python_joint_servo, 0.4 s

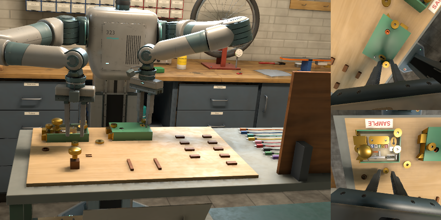R joints 84 46 -88 118 -95 90 -100, 530 -218 942, 0 0 -100, 15 99 0, 37. L joints 102 21 -109 134 -93 72 63, 392 54 943, 0 0 -100, -76 -65 0, 31. Torso joints 723. Base. Camera 2021 -291 1481, -93 24 -28, 23 97 7
right.servo_j([1.465, 0.809, -1.533, 2.060, -1.660, 1.566, -1.740])
right.gripper.move(0.037)
left.servo_j([1.776, 0.362, -1.911, 2.339, -1.621, 1.250, 1.092])
left.gripper.move(0.031)
torso.move(0.723)
base.move(0.000, 0.000, 0.000)

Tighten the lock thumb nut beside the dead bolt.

right.servo_j([1.465, 0.809, -1.532, 2.060, -1.659, 1.567, -1.740])
left.servo_j([1.762, 0.373, -1.892, 2.346, -1.629, 1.268, 2.134])
